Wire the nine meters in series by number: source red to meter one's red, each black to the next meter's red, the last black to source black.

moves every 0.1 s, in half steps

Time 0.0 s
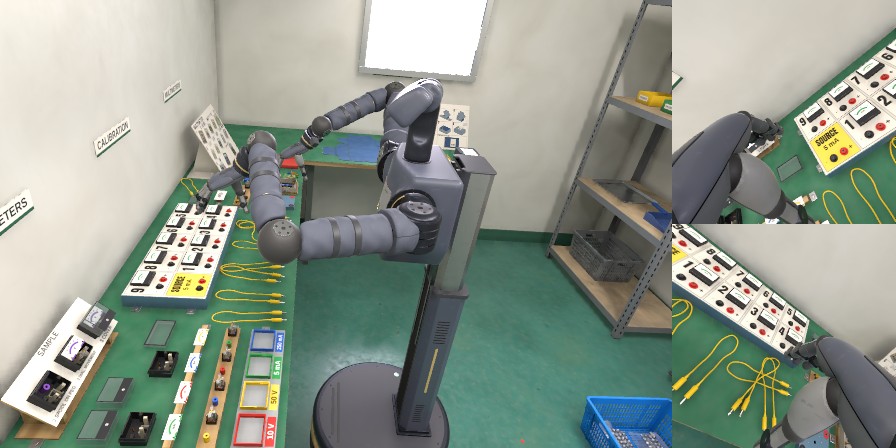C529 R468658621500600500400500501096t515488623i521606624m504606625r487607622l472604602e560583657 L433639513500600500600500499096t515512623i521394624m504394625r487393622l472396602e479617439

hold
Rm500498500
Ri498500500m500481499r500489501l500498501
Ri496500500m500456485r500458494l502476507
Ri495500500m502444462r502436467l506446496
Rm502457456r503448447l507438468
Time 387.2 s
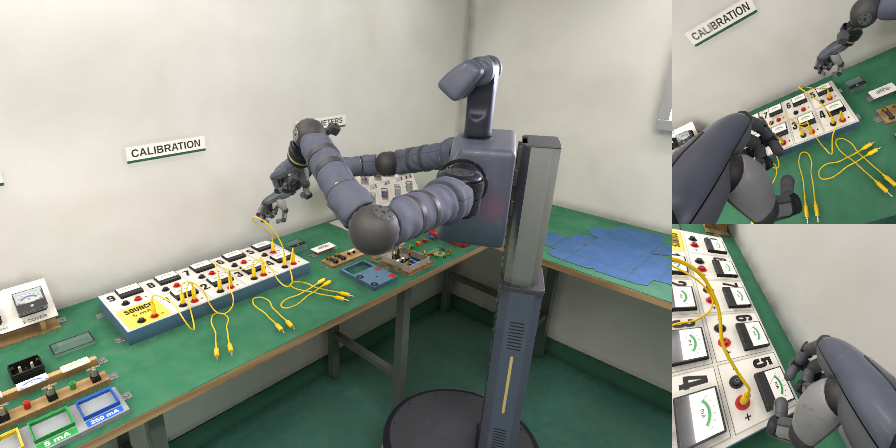C522 R443659651498597476400500507011t518528606i517566608m507544575r490540566l479539560e546614679 L474603551514598516575500434014t517473607i517433607m506457574r490460566l479461560e516587460

R512400516500498500500
R523402514500496500500
R534404513500496500500
R543408512503494499500e526458536
R547410511503494499500e523458533
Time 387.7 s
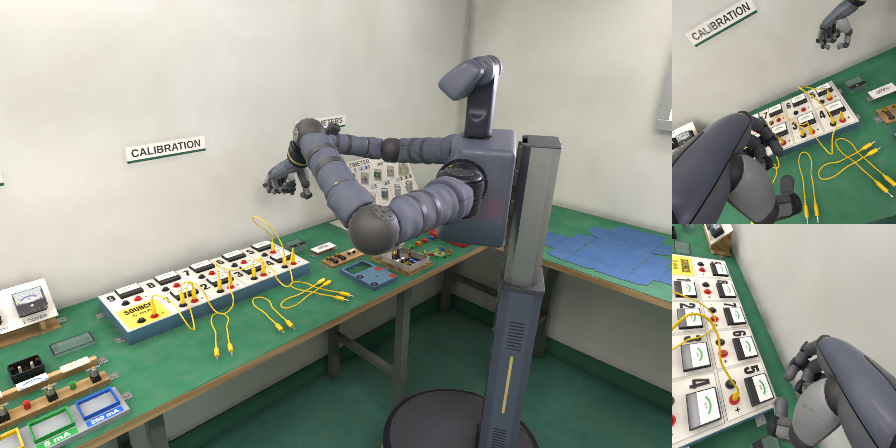C522 R451633655499597478400500503011t518528606i517566608m507544575r490540566l479539560e550604688 L474602551514598516575500434014t517473607i517433607m506457574r490460566l479461560e516587460

R553416511501494498500e533462536
R561426511501494498500
R575442514
R587456517500496500500
R594464520
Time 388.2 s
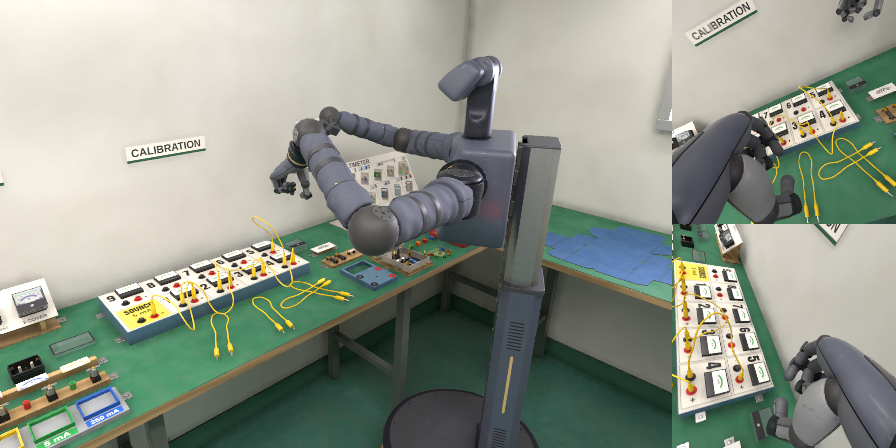C522 R470617658500598478400499499011t518528606i517566608m507544575r490540566l479539560e562597698 L474603551514598516575500434014t517473607i517433607m506457574r490460566l479461560e516588460

R598468521501496498500
R596468520
R597468518501496498500
R597468518e584484531
R596468520499496497500
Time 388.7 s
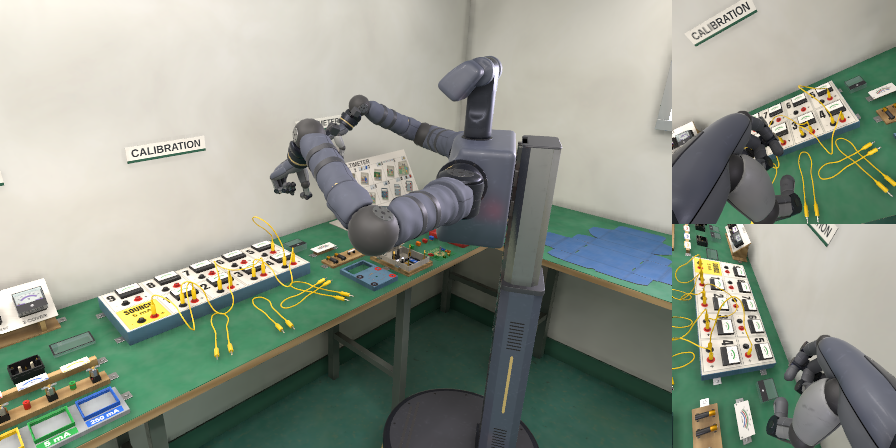C522 R493609663500598479400500497011t518528606i517566608m507544575r490540566l479539560e583594708 L474603551514598516575500434014t517473607i517433607m506457574r490460566l479461560e516588460

R593470519499496497500
R584472519
R565478514500498500500
R543486510
R520494504
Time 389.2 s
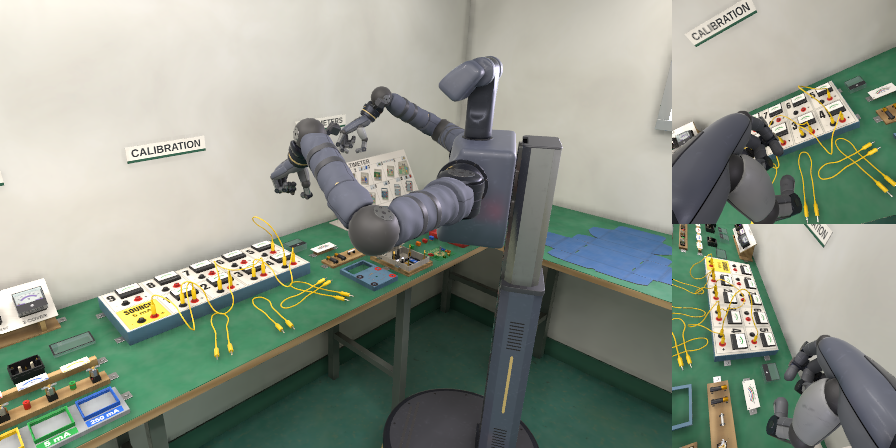C522 R513602667501598479400500495011t518528606i517566608m507544575r490540566l479539560e600592711 L474602551514598516575500434014t517473607i517433607m506457574r490460566l479461560e516588460

hold
R498500499
hold
hold
B500500505
B500500513
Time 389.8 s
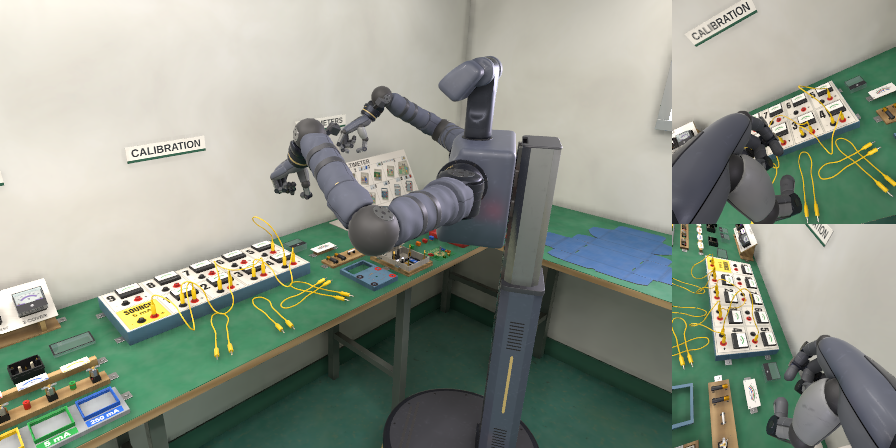C522 R513602667501598479400500495011t518528606i517566608m507544575r490540566l479539560e600592711 L474603551514598516575500434014t517473607i517433607m506457574r490460566l479461560e516588460

B500500523
L499500496 B500500533
B500500542
R499500496500498500500 B500500550
L501500498500498500500 B500500557
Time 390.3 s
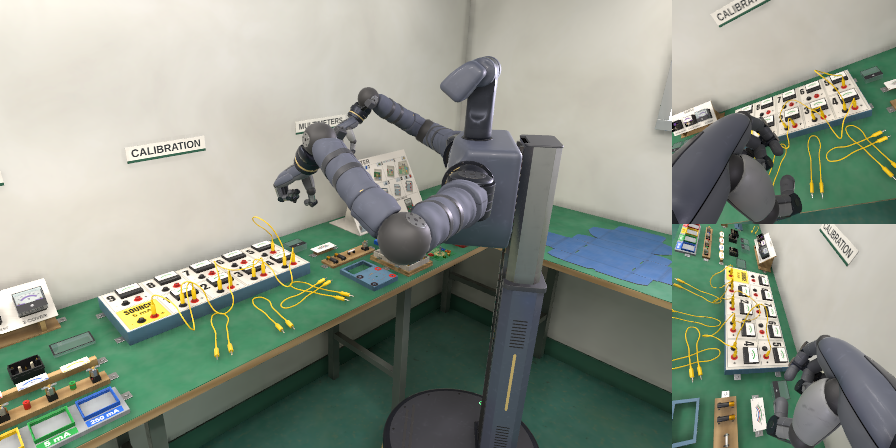C522 R503602656504598479401500484011t518528606i517566608m507544575r490540566l479539560e582592710 L477602536512598517582500443014t517473607i517433607m506457574r490460566l479461560e531588449

B500500563
L501500498 B500500569
B500500574
R501498498 B500500578
B500500581
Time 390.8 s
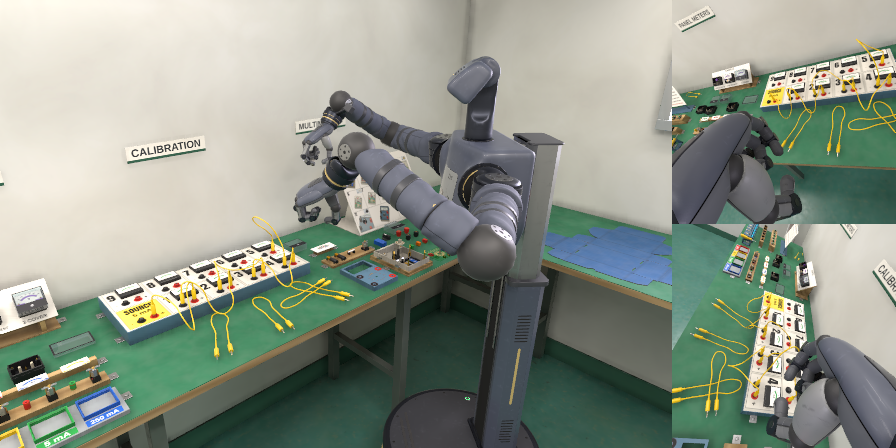C522 R485602628509598481409500459011t518528606i517566608m507544575r490540566l479539560e547592699 L489603505508598520594500466014t517473607i517433607m506457574r490460566l479461560e565588434

B500500583
R500500500 B500500583
B500500583
L502500501 B500500581
B500500578
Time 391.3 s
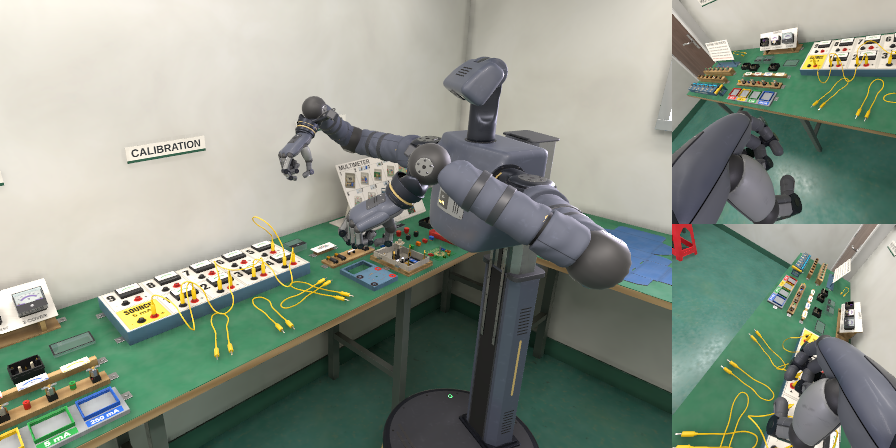C522 R472602585515598485428500431011t518528606i517566608m507544575r490540566l479539560e510592675 L517603471501598521600500499014t517473607i517433607m506457574r490460566l479461560e608588429

B500500574
B500500569
B500500563
B500500556
B500500549
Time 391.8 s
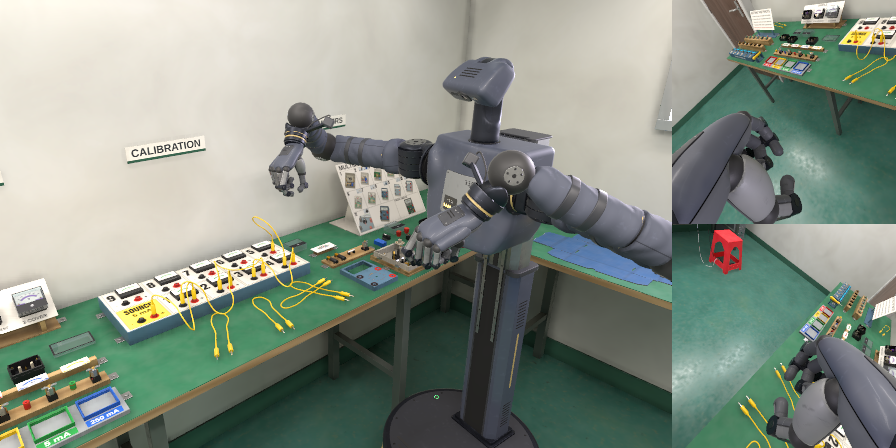C522 R472602554518598489445500416011t518528606i517566608m507544575r490540566l479539560e487592649 L542603453496598521598500521014t517473607i517433607m506457574r490460566l479461560e643588434

R499500502 B500500541
R499500504 L497500501 B500500532
B500500522
B500500512
R499500504 L497498503 B501500504
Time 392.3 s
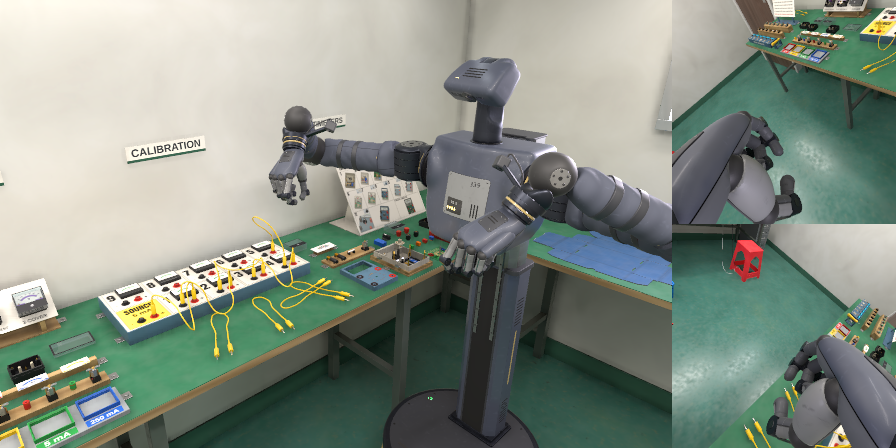C522 R475602538519598491456500410011t518528606i517566608m507544575r490540566l479539560e480592636 L557603446493598520594500534014t517473607i517433607m506457574r490460566l479461560e657588439

B507500500
B517500499
B528500500
R494504492 B537500500
B545500500
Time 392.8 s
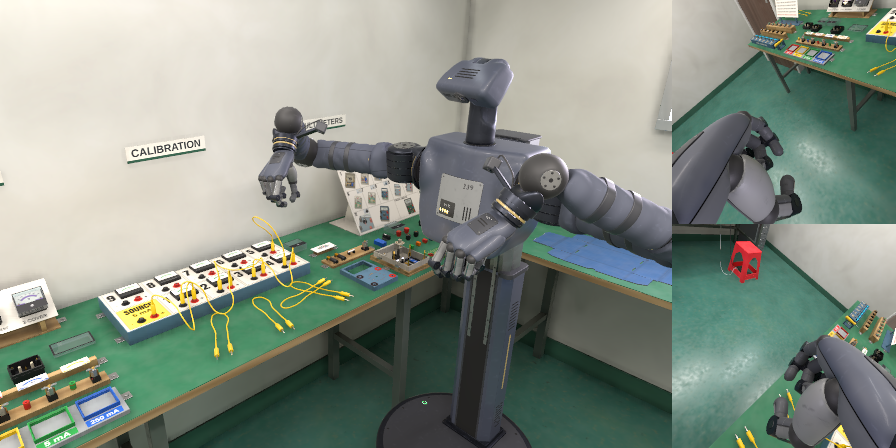C522 R468602532519598491456500410011t518528606i517566608m507544575r490540566l479539560e472592629 L549602440493598520594500534014t517473607i517433607m506457574r490460566l479461560e649588432

B552500500
L500500500500502500500 B559500500
B564500500
B567500500
B569500500
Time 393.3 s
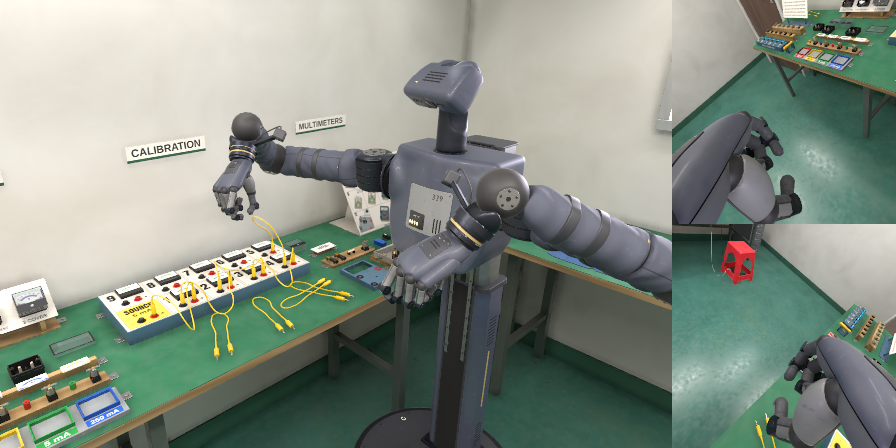C522 R447602513519598491456500410011t518528606i517566608m507544575r490540566l479539560e448592608 L528602421493598520594500533014t517473607i517433607m506457574r490460566l479461560e625588411

B570500500
L500500500 B570500500
B567500500
B563500500
B557500500
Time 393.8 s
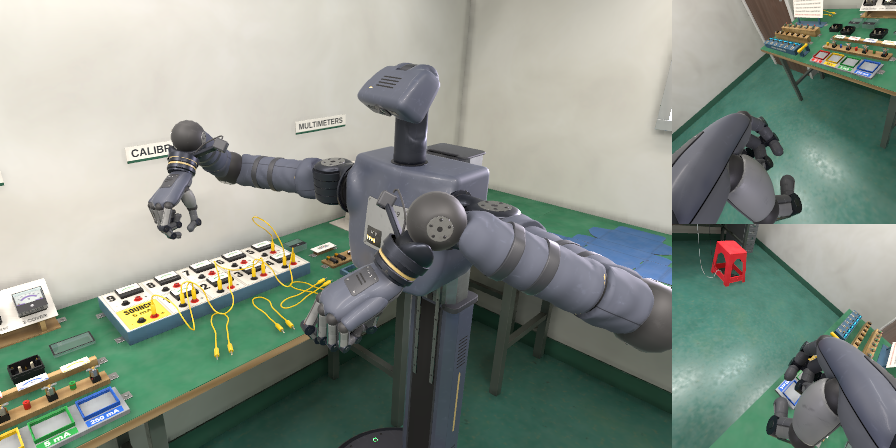C522 R416602486519598491456500410011t518528606i517566608m507544575r490540566l479539560e421592584 L498603394493598520594500533014t517473607i517433607m506457574r490460566l479461560e598588387

B550500500
B543500500
B534500500
B525500500
B515500500
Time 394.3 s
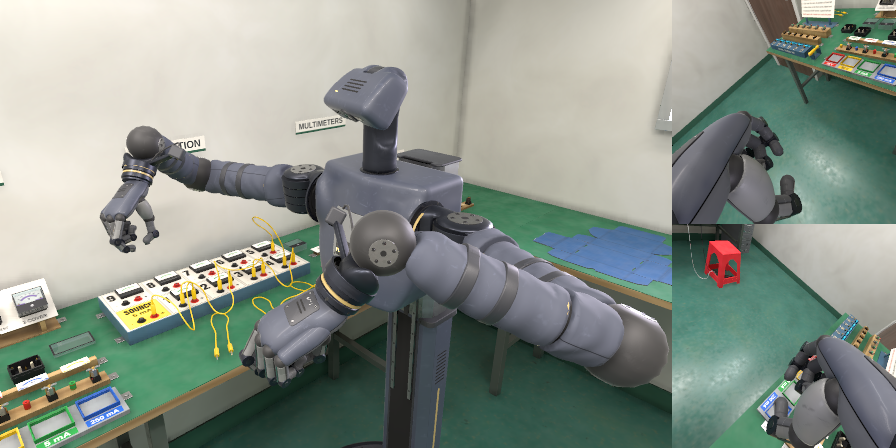C522 R400603472519598491456501410011t518528606i517566608m507544575r490540566l479539560e405592570 L482603380494598520594499533014t517473607i517433607m506457574r490460566l479461560e582588372

hold
hold
hold
hold
hold
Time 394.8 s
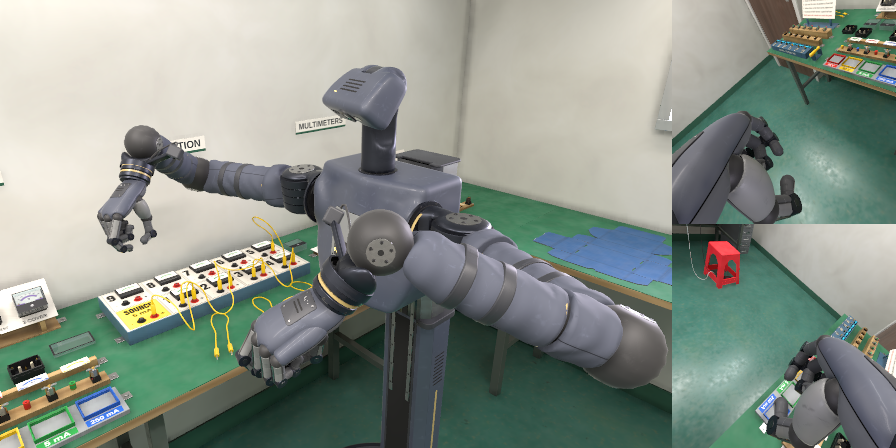C522 R400602472519598491456500410011t518528606i517566608m507544575r490540566l479539560e404592569 L482602380493598520594500533014t517473607i517433607m506457574r490460566l479461560e581588372

R499504502500494500500t500498500i500501500
R504506508499488502500
R510512516497480501500t500499500
R512516521497472503500
R512520523497466503500
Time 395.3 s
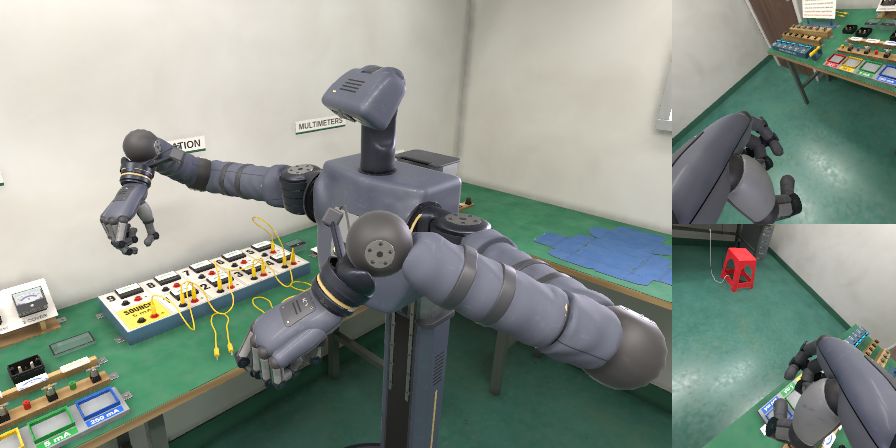C522 R401605474519598492469498405013t518527606i517567608m507544575r490540566l479539560e406593573 L481602380493598520594500533014t517473607i517433607m506457574r490460566l479461560e581588372

R514522523499462504500
R514520523499462504500
R514520523497464503500
R515522524497464503500
R515522524497462503500
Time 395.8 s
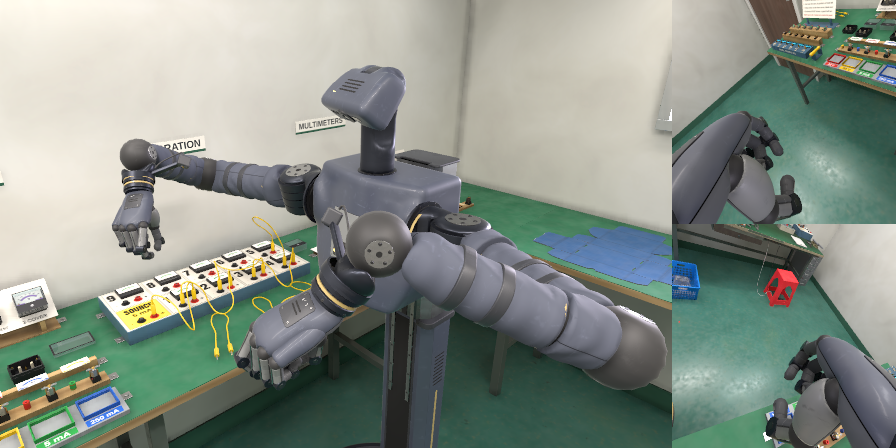C522 R405610480517598496499496400013t518527606i517567608m507544575r490540566l479539560e409594578 L481603379493598520594500533014t517473607i517433607m506457574r490460566l479461560e581588372

R514520523499462504500
R514520523499464504500
R514520523497464503500
R515522524497462503500
R515522526499462504500
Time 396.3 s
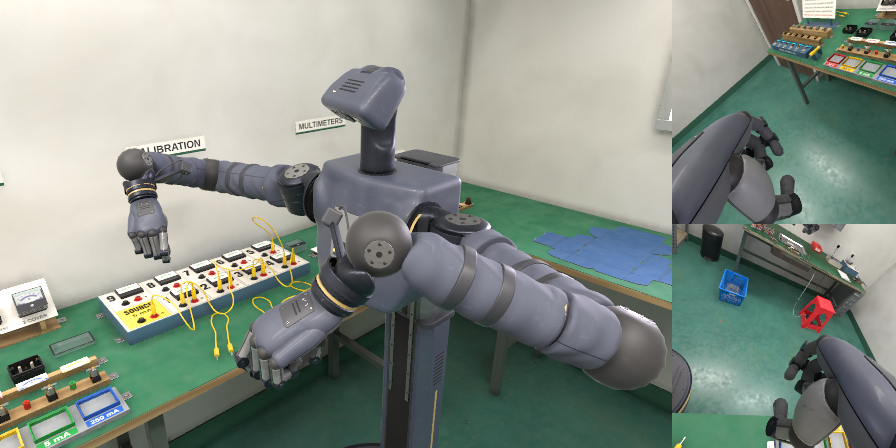C522 R408615486514599499533494406013t518527606i517567608m507544575r490540566l479539560e411595580 L481603379493598520594500533014t517473607i517433607m506457574r490460566l479461560e581588372

R514522523499464504500
R514522523499464504500
R515522524497464503500
R515520524497462503500
R515520524499462504500
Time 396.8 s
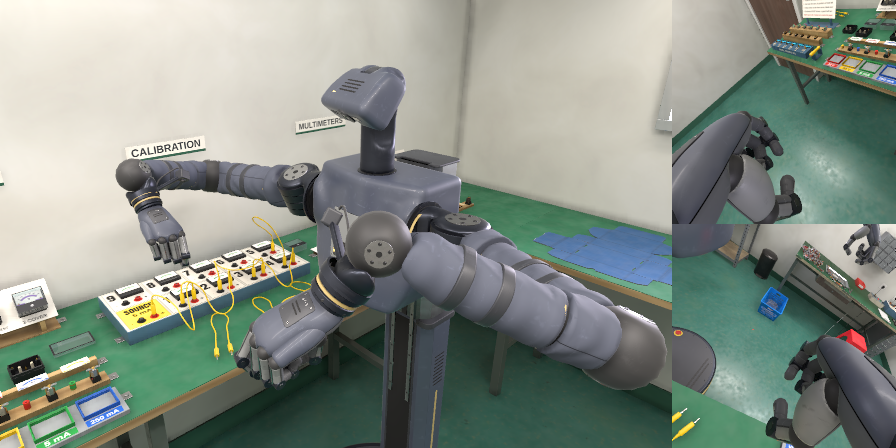C522 R412621493511599501563494423013t518527606i517567608m507544575r490540566l479539560e411596581 L481603379493598520594500533014t517473607i517433607m506457574r490460566l479461560e581588372

R514520523499464504500
R514522523499464504500
R514522523499462504500
R515524524497464503500e500498500
R515534524497466503500
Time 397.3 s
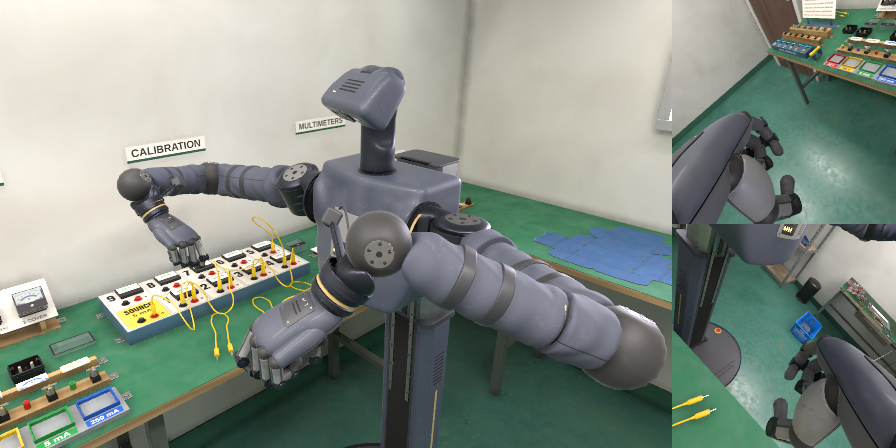C522 R416628499506600502587495452013t518527606i517567608m507544575r490540566l479539560e411597580 L481603379493598520594500533014t517473607i517433607m506457574r490460566l479461560e581588372

R514546523499468504500
R512570521499470502500
R509588518499472502500
R510600516499474502500
R510602516497476503500
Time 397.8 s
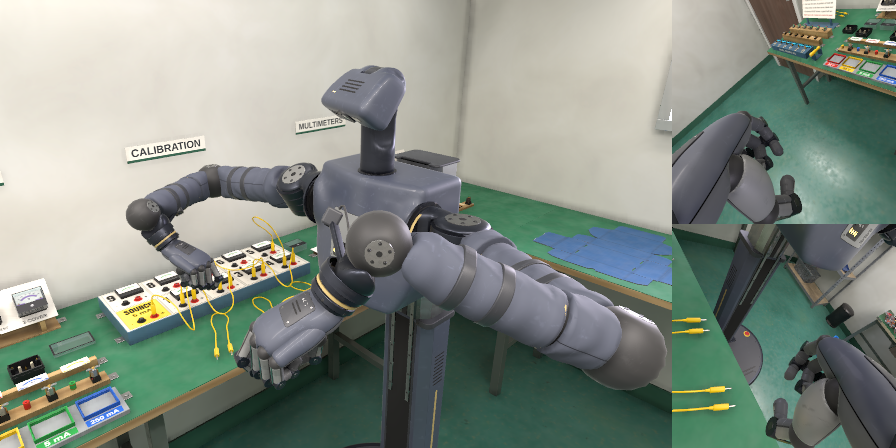C522 R419645504504600502597497475013t518527606i517567608m507544575r490540566l479539560e412601581 L481603379493598520594500533014t517473607i517433607m506457574r490460566l479461560e581588372

R512604516497476503500
R510604516499476504500
R510600516499476504500
R508590515499478502500
R507568511497484501500
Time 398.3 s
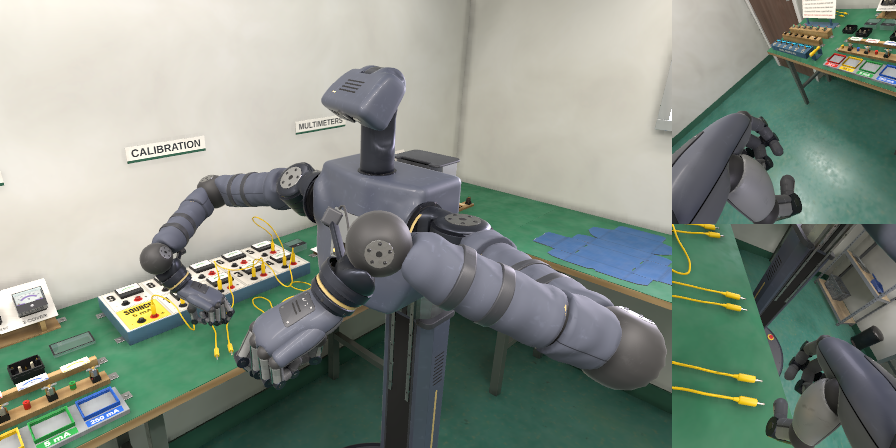C522 R422674509501600501600499499013t518527606i517567608m507544575r490540566l479539560e412608579 L481603379493598520594500533014t517473607i517433607m506457574r490460566l479461560e581588372

R504546508499490502500e498510493
R503522503
hold
hold
hold
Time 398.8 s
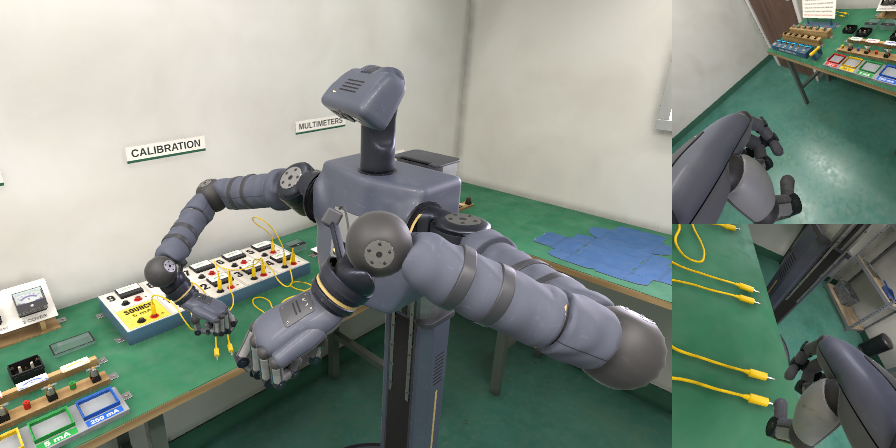C522 R422681510500600501600500503013t518527606i517567608m507544575r490540566l479539560e412610578 L481603379493598520594500533014t517473607i517433607m506457574r490460566l479461560e581588372

R498512499498502499500
R499528497498506499500
R500544494500510500500
R500550494500510500500
R497544495499508502500
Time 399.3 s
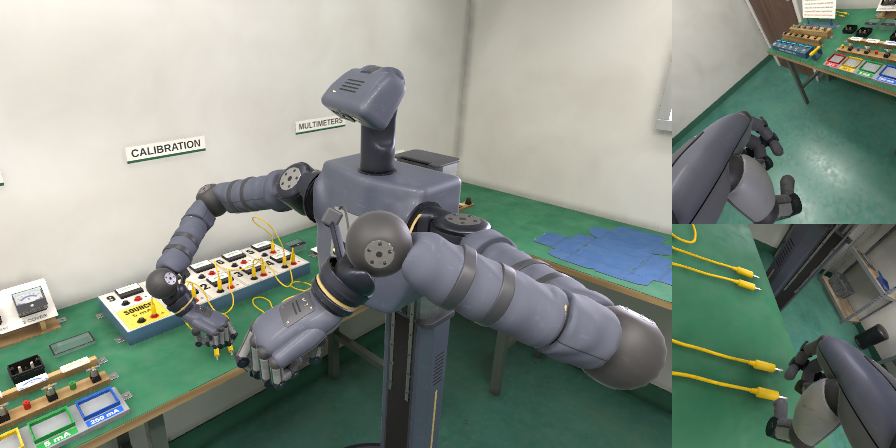C522 R422689509501600500600499498013t518527606i517567608m507544575r490540566l479539560e412613577 L481603379493598520594500533014t517473607i517433607m506457574r490460566l479461560e581588372

R499534496
R501526498
R500520500
R500516500
R502512501
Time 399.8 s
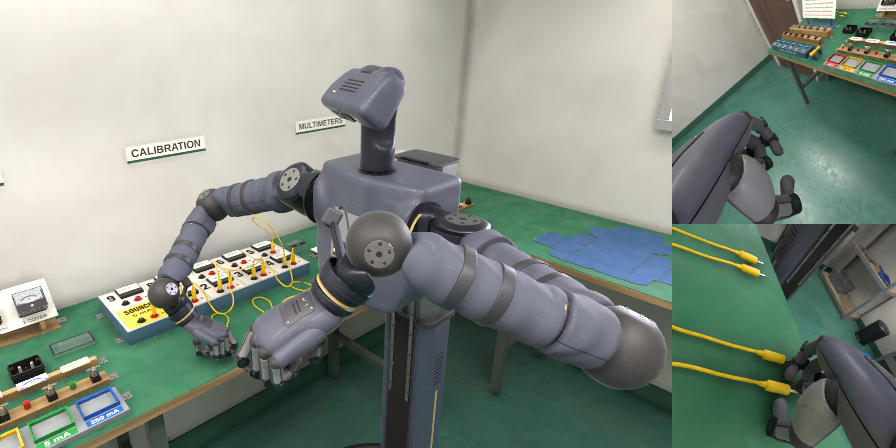C522 R422696508500600500600500496013t518527606i517567608m507544575r490540566l479539560e412616575 L481603379493598520594500533014t517473607i517433607m506457574r490460566l479461560e581588372

hold
hold
Rt500504500i500496500
Rt500505500
Ri501496500
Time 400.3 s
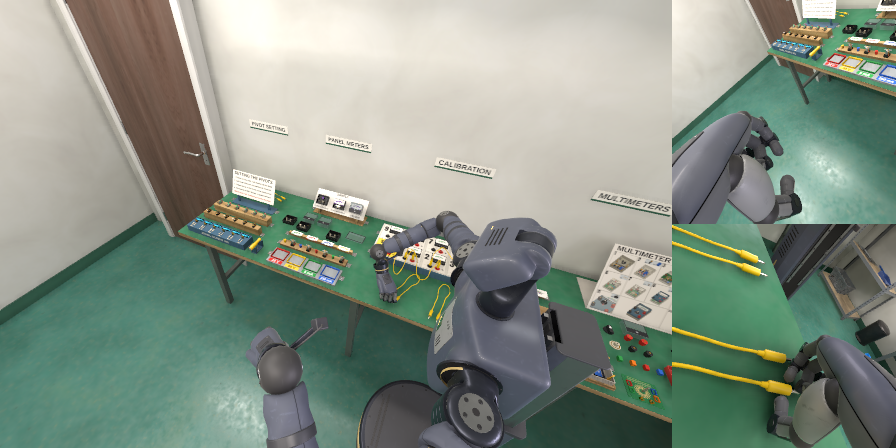C540 R567762437500600500538500408009t518530606i518564607m507544575r490540566l479539560e623682475 L475669330515598515569500428014t517473607i517433607m506457574r490460566l479461560e509654236

Ri501496500
Ri501496500
Rt500501500i500496500
Rt500502500i500496500
Rt500503500i500496500
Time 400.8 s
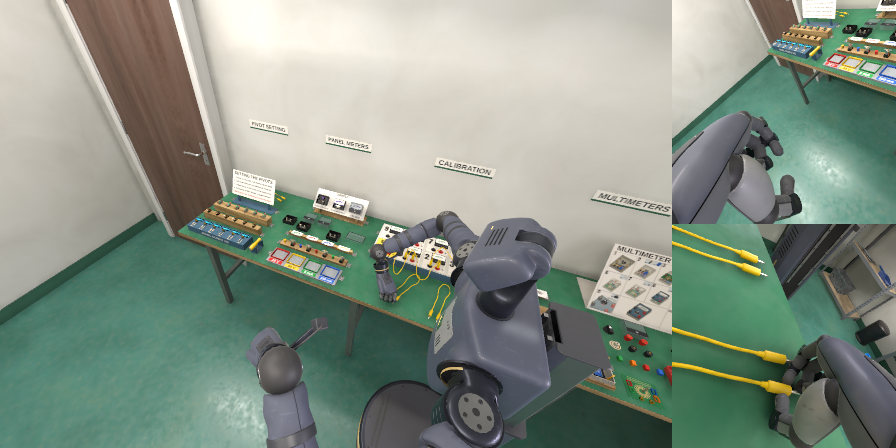C540 R567762437500600500538500408003t518533606i518559607m507544575r490540566l479539560e623682475 L475669330515598515569500428014t517473607i517433607m506457574r490460566l479461560e509654236

Rt500499500i500500501
Rt501507496i501493496m500500498r500500499l500500499
R499502501t502516491i503486491m500500497r500500497l501500497
Rt503522487i505481486m500500497
Rt502519489i504482488m500500497r500500497l501501497
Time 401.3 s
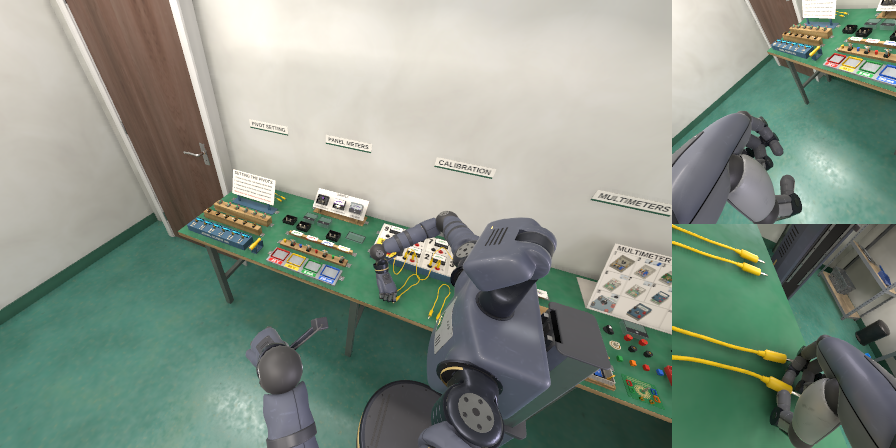C540 R567762438500600500538500408000t518536604i519557607m507544572r490540563l479539557e623682475 L475669330515598515569500428014t517473607i517433607m506457574r490460566l479461560e509654236

Rt502519489i504481487m500500497r500500497l501501497
Rm500500497
Rm500500497r500500497l500500498
Ri504480486m500500497r500501497l500500498
hold
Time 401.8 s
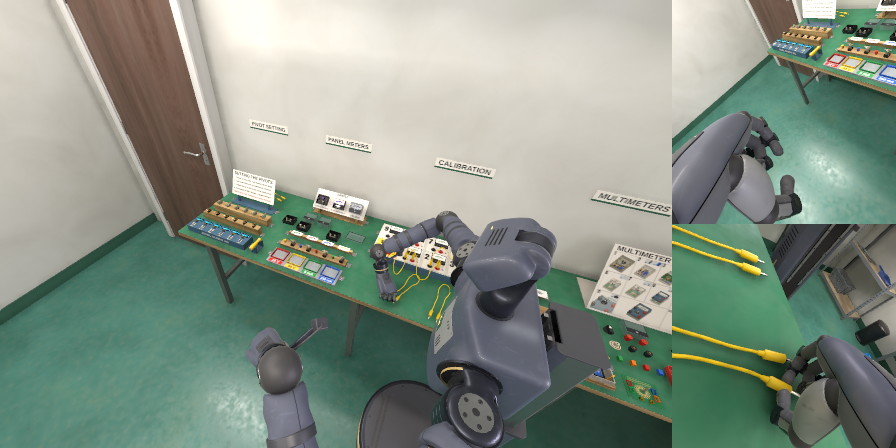C540 R567762438500600500538500408000t518537605i519557607m507544567r490540559l479540553e623682475 L475669330515598515569500428014t517473607i517433607m506457574r490460566l479461560e509654236

R500496500m500500497r500501498l500501498
R500490500
R500478500499502501500
R503462500497504500500m500501498r499501499l500501499
R501438501497508500500
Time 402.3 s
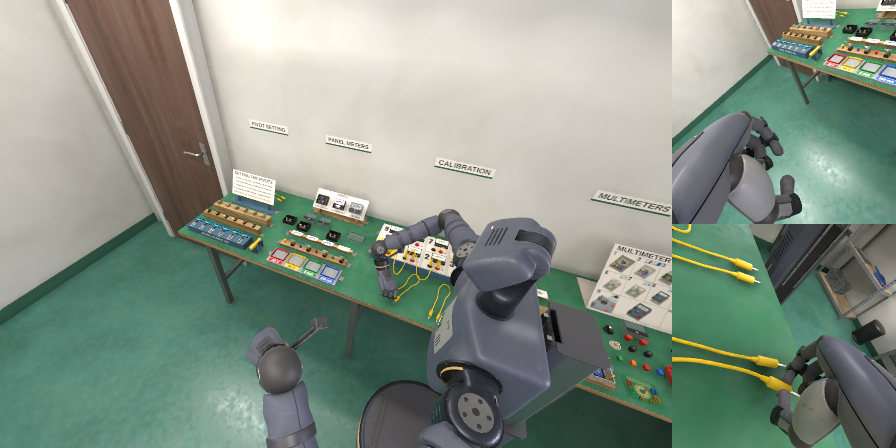C540 R567758438499600499537499407000t518537605i519557608m507544564r490541557l478541552e625680475 L475669330515598515569500428014t517473607i517433607m506457574r490460566l479461560e509654236

R500416500496512502500
R500400500493516502500r500501499
R501394501490518502500
R500392503490518502500
R499392504490520502500
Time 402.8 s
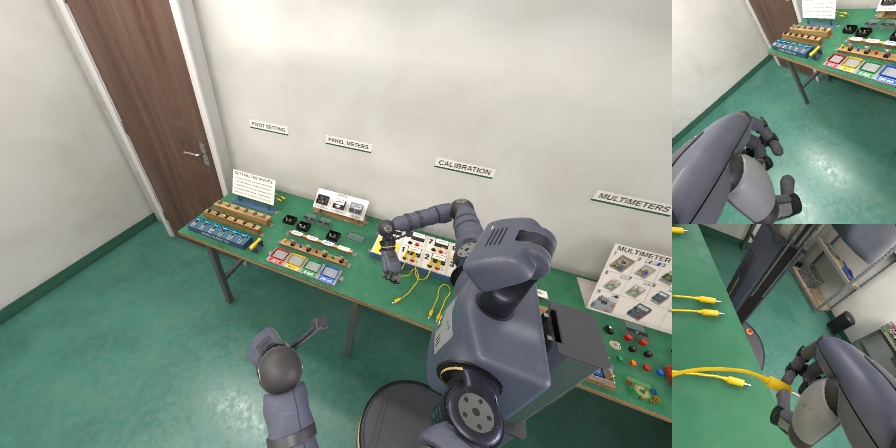C540 R567729438497600493522494403000t518537605i519557608m507545563r490542556l478542551e634668476 L475669330515598515569500428014t517473607i517433607m506457574r490460566l479461560e509654236

R496394507490524502500
R492400509489528503500
R489404512486530503500
R488406513485534505500t502518489i505480484r500501500
R488408516485536505500
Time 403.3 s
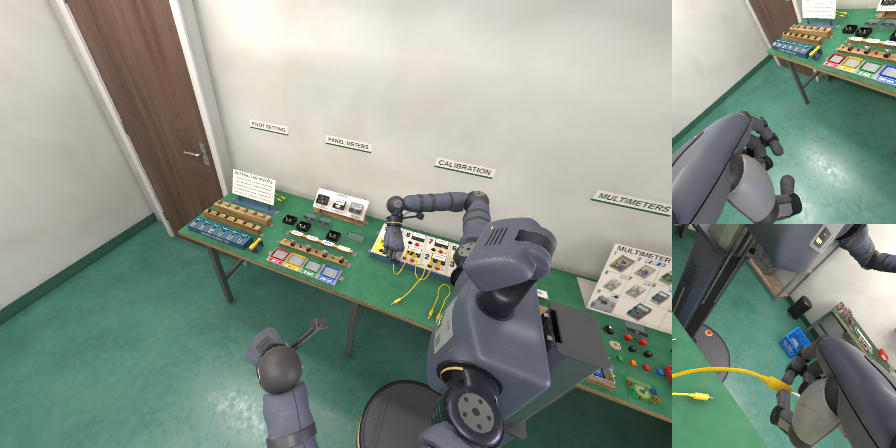C540 R564703440490598483495483402000t518537605i519557607m507545563r490543556l478542551e643656474 L475669330515598515569500428014t517473607i517433607m506457574r490460566l479461560e509654236

R488408516483534504500
R488408516482534505500
R486410515485536505500e530482485
R486410515485536505500
R486408515485534505500
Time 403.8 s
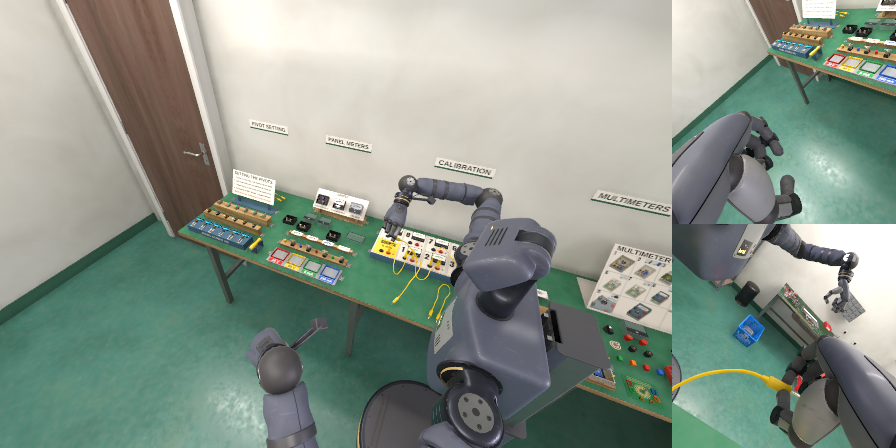C540 R560678444478594474466468412000t518537605i519557607m507545563r490543556l478542551e652650469 L475669330515598515569500428014t517473607i517433607m506457574r490460566l479461560e509654236

R489410515485534505500
R486412515485534505500
R485414516485536505500
R485418516485536505500
R484424518485534505500
